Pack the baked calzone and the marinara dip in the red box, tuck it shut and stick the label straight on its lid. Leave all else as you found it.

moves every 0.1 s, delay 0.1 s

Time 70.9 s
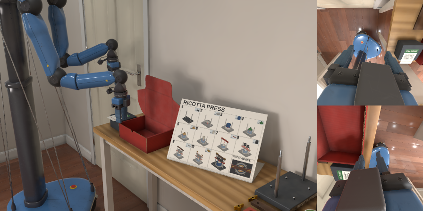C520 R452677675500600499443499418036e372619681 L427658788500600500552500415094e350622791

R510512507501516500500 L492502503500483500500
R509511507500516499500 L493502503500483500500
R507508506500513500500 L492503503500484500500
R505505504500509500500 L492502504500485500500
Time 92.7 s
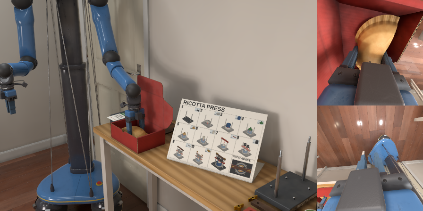C520 R302671692500600500431500573026e303622772 L469697678504600495421500439068e431611747

L500516500
L500509500
L499505501500500500526
hold
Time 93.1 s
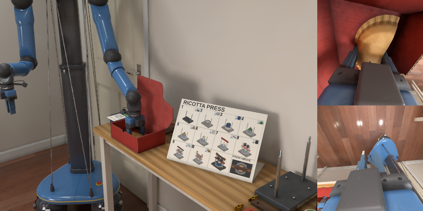C520 R302671692500600500431500573026e303622772 L469705678504600495421500439068e434608743

L500499500
hold
hold
hold
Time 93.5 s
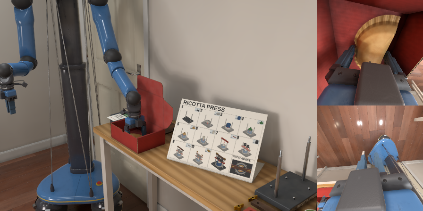C520 R302671692500600500431500573026e303622772 L469706678504600495421500439094e434608743

hold
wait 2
L500494500
L500487500
L500477500
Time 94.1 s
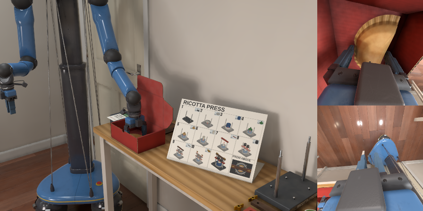C520 R302671692500600500431500573026e303622772 L469705678504600495421500439094e433608743

L500467501500500500482
L502459498500499500500
L505455494500497500500
L511456486500495499500
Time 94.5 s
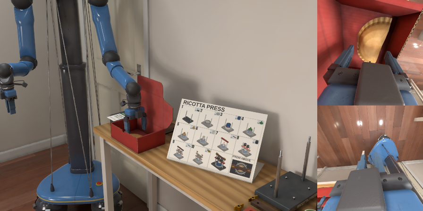C520 R302671692500600500431500573026e303622772 L469691677504600494421500438094e430612749

L517459478500492499500
L522461473500489499500
L526463470500488499500
L527463469500488499500
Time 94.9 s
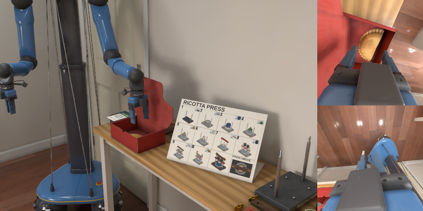C520 R302671692500600500431500573026e303622772 L476672669507600494429501429076e434608742

L528463471500487498500
L529463474499487498500
L531462477499486498500
L534463483499485498500
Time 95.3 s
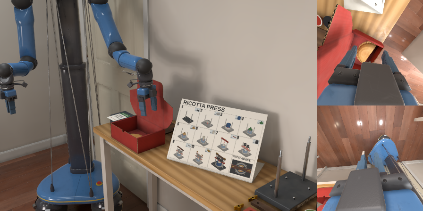C520 R302671692500600500431500573026e303622772 L491654655510599496447502415076e446590725

L538465490499484498500
L540471501499484498500
L540476512498483499500
L537483524499482499500
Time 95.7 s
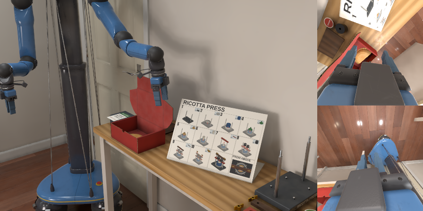C520 R302671692500600500431500573026e303622772 L505641652514599497467502406076e454578721

L534488532499482499500
L529495539499482499500
L526500542500482499500
L523506543500482499500
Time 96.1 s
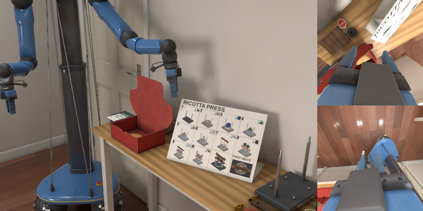C520 R302671692500600500431500573026e303622772 L520636666515599499494500400076e460581727

L521512543500482498500
L519518542501482498500
L518523541501482498500
L516528539501482498500
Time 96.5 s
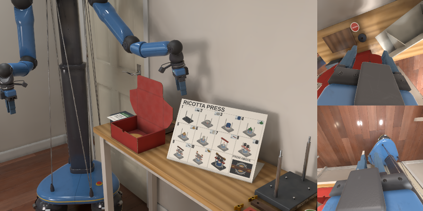C520 R302671692500600500431500573026e303622772 L530641685517598504522500402076e462589737

L513531537502482498500
L511531534502483497500
L509531531501484497500
L506523523501488497500
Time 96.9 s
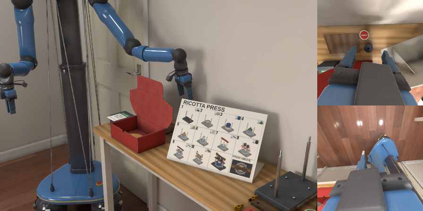C520 R302671692500600500431500573026e303622772 L536654701518598511548501412076e463594745

L504515516501492498500
L502507507
hold
hold
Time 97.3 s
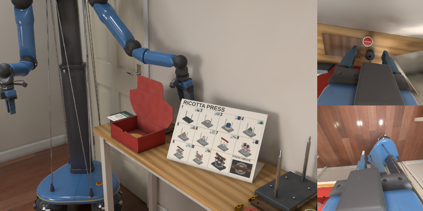C520 R302671692500600500431500573026e303622772 L538662709519597514559500419076e463596748

L500499500
hold
hold
hold
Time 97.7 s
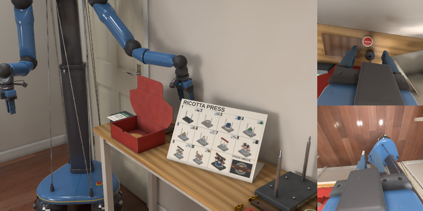C520 R302671692500600500431500573026e303622772 L538662709519597514559500419076e462596748

hold
hold
hold
hold
hold
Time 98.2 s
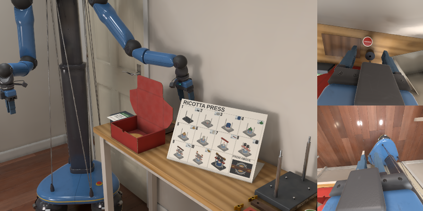C520 R302671692500600500431500573026e303622772 L538662709519597514559500419076e463596748

hold
hold
hold
hold
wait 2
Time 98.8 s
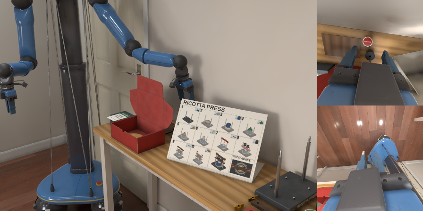C520 R302671692500600500431500573026e303622772 L538662709519597514559500419076e463596748

hold
hold
hold
hold
hold
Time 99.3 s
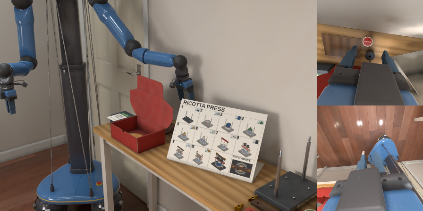C520 R302671692500600500431500573026e303622772 L538662709519597514559500419076e463596748

hold
hold
hold
hold
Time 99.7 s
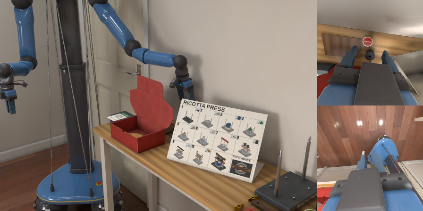C520 R302671692500600500431500573026e303622772 L538662709519597514559500419076e463596748

hold
hold
hold
hold
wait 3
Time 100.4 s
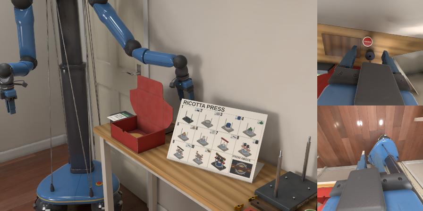C520 R302671692500600500431500573026e303622772 L538662709519597514559500419076e463596748

hold
hold
hold
hold
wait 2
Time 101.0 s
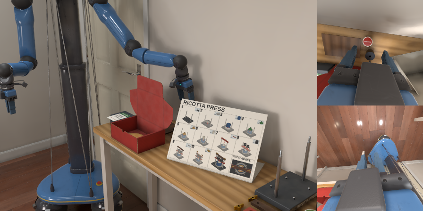C520 R302671692500600500431500573026e303622772 L538662709519597514559500419076e463596748

hold
hold
hold
hold
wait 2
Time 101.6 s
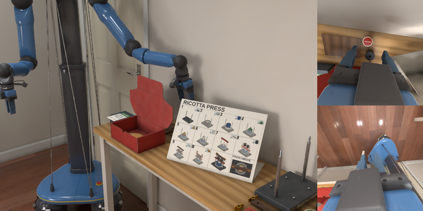C520 R302671692500600500431500573026e303622772 L538662709519597514559500419076e463596748

hold
hold
hold
R500502500 L500502500
R500507500e500507500 L500507500e500507500
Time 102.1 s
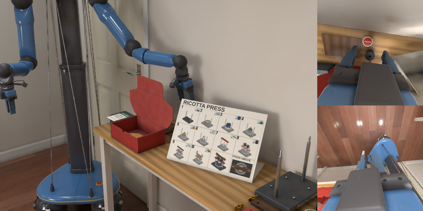C520 R302671692500600500431500573026e303622772 L538662709519597514559500419076e463596748

R500513500e500515500 L500513500e499515500
R500519500e500520500 L499519500e499520500
R500524500e500520501 L500523500e500520500
R500525500e500520501 L500525500e501519499
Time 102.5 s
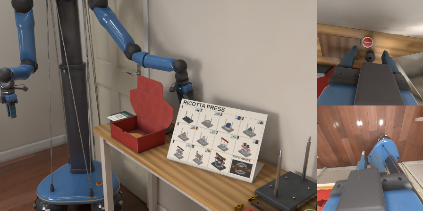C520 R302679692500600500431500573026e303627772 L537669709519597514559500419076e463601748

R500522500e500520500 L500522500e500519499
R500519501e500520500 L500519500e500520500
R500519501e500520500 L500519501e500520500
R500519500e500520500 L500519501e500520500
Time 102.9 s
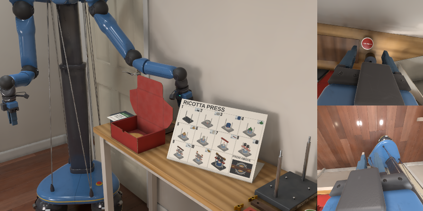C520 R302690692500600500431500573026e303638772 L538680709519597514559500419076e463612748

R500519500e500520500 L500519500e500520500
R500518500e500520500 L500518500e500520500
R500519500e500520500 L500519500e500520500
R499520500e500520500 L500520500e500520500
